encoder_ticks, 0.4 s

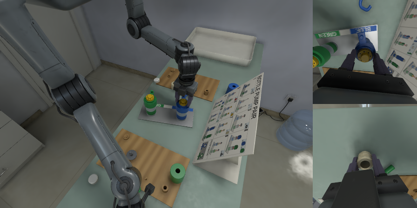R joints 13 -4 33 58 25 -65 26, 410 -403 27, 0 0 -100, -99 -17 0, 42. L joints -3 2 -16 92 -41 -88 -35, 366 101 143, 0 0 -100, 100 -5 0, 52. Torso joints 689. Base. Camera 507 -407 724, -33 56 -76, 89 46 -4
2197,2002,2419,2705,2327,1313,2349,42,2016,2068,1860,3093,1580,1044,1649,52,689,0,0,2048

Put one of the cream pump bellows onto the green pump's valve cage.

2121,1980,2335,2871,2380,1210,2305,25,1995,2025,1910,3151,1555,979,1619,52,689,0,0,2048
